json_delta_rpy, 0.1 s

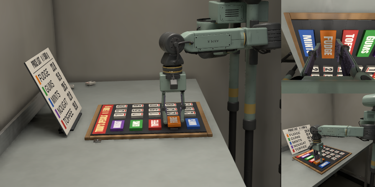R 442 449 44, 0 0 -100, 100 -6 0, 41. Base. Camera 594 1932 485, -3 -97 -23, -100 4 -4

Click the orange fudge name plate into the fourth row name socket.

{"arm": {"position": {"x": 0.6, "y": -0.2, "z": -4.3}, "grip": 0.27}}
